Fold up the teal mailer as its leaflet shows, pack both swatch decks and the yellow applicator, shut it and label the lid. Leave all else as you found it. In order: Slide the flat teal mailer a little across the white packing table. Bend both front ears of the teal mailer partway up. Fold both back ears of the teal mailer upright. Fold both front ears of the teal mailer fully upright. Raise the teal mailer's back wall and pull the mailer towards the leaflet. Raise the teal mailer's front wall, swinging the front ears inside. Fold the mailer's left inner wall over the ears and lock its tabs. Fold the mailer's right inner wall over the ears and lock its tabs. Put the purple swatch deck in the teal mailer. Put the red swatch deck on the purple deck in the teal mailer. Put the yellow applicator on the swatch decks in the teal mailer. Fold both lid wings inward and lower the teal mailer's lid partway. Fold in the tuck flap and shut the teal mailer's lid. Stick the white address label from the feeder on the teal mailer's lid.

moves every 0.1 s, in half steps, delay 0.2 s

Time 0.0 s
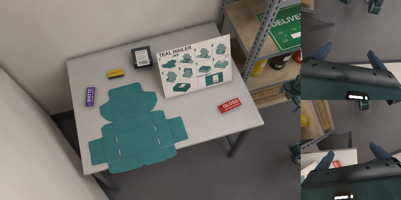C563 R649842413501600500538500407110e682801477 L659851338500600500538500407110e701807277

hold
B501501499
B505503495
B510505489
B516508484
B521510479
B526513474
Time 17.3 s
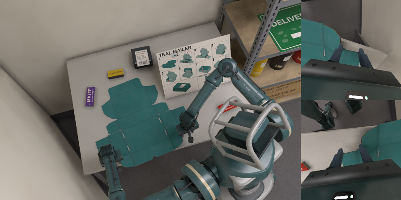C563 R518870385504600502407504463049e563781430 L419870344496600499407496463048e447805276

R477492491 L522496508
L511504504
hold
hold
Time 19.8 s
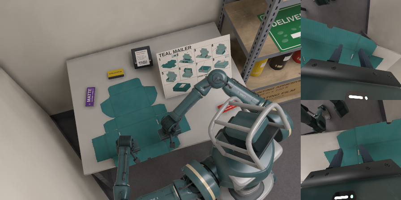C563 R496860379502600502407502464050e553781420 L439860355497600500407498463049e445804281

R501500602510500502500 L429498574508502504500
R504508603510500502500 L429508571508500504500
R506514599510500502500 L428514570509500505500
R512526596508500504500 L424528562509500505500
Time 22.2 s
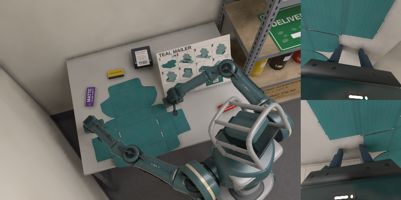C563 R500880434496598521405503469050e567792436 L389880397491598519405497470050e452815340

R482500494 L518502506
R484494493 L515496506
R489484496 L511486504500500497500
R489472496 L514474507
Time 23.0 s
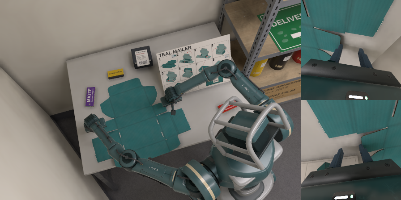C563 R498875434498598521405504469049e565790434 L391876397490598519405496469048e448813333

R474472490 L529474513
R470476488 L531478513
R470482488 L533486512
R478492492498500501500 L523496509
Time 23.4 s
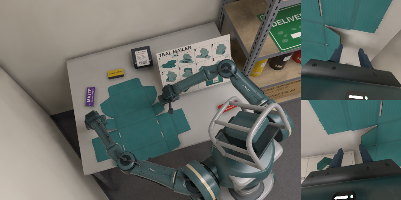C563 R494868433497598521405504469049e564788433 L395868398490598519405496469048e447809329

R489502496
hold
hold
hold
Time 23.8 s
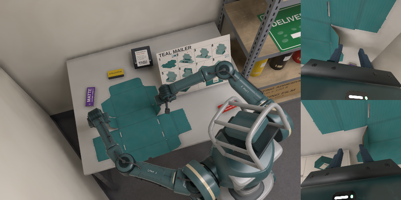C563 R490866431496598520405503469050e562788431 L399866400491598519405497469049e446808327

R482502494 L519502505
R461504488 L539504512
R452510482 L550512516
R452518482 L550518516
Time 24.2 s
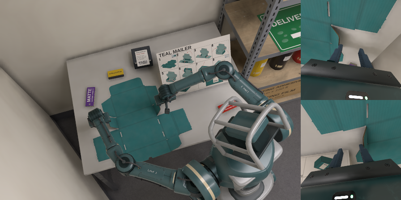C563 R489865431496598520405503469050e560788430 L400866400491598519405497469049e446808327

R453520484 L548520515
R456524484 L544524513
R461528488 L540530511
R468534490 L533538512
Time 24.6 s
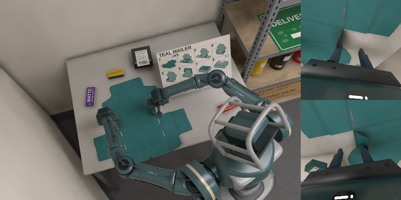C563 R478868427496598520405503469050e552794422 L411869404491598519405497469049e445809325

R478540492 L522542508
R486542496 L513542503e502510506
R493528498 L506528501
R498506501 L500506500
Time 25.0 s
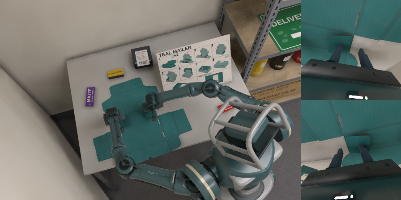C563 R472876425496598520405503469050e545802414 L418877406491598519405497469050e446813325

R498474501 L499474498
R501438502 L497434497
R507424502 L500406484
R508436504 L513412469497500500500
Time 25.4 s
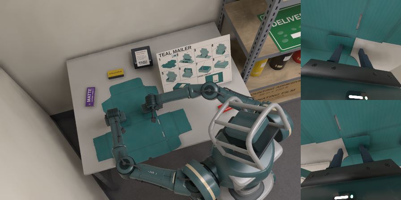C563 R471874425496598520405503469050e546800414 L418875406491598519405497469049e445810324

R506454513496502501500 L534452444495500497500
R504468517491500502500 L558494426493500495500e488486425
R503482513e510486510 L572526423492500494500
R501494504498500501500 L576544432492500494500
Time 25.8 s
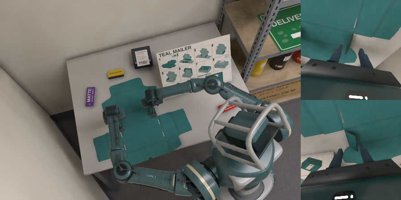C563 R472862426496598519405502469050e548795416 L422861400492598517405497469049e443805317

L577554439492500494500
L571556444492500494500
L545534466
hold
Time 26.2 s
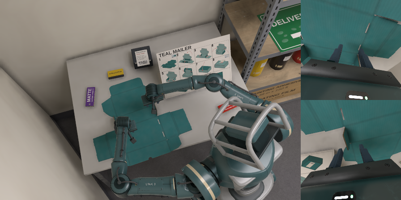C563 R472860428495598516405500469050e549793418 L438869385495599512405499469049e442806303

hold
hold
hold
R514494457 L480480472498500501500
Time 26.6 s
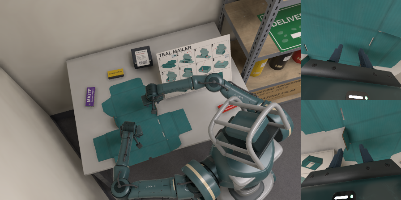C563 R472860428495598517405500469050e549793418 L443873380497599510405500469049e442807300

R531488415499500498500 L459464443496500501500
R549490403496500498500 L445468426494500499500
R563500410493500498500 L438486427493500498500
R575508421491502495500 L433496431492500499500
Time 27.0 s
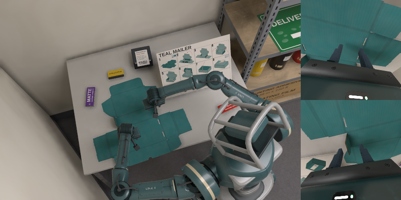C563 R475859419495599516405500469050e550789419 L439869374496600509405499469049e443806295

R580510424488502495500 L433496428490500500500
R584510423488500495500e528478521 L432496426491500502500
R583510424488500495500e523480515 L430500431493500501500
R583510424489502493500e517486512 L425510443494500499500
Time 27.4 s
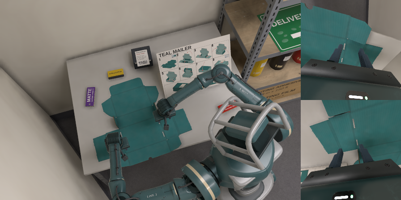C563 R493860399498599510405501469050e558781425 L424867357497600503405498469049e445804282

R582514430489502493500e519490513 L425518458
R586532453491500495500 L451514478
R579552479 L484510493498500501500
R546564493496500498500 L503524503
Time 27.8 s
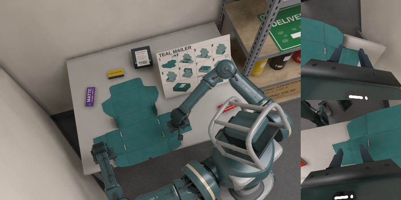C563 R511863384501600503405502470050e562779428 L408869345498600500405498469049e446805281

R512568495 L508542504
R484544493 L518534506
R474514490 L525514508
R482498494 L518500506
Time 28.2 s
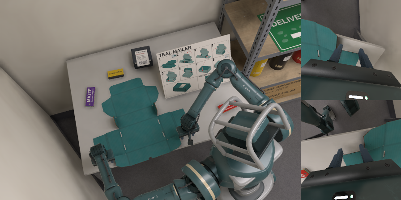C563 R518876382503600500405503470050e560786429 L409875345497600499405497469049e445806281

hold
hold
hold
R486488496 L514496504
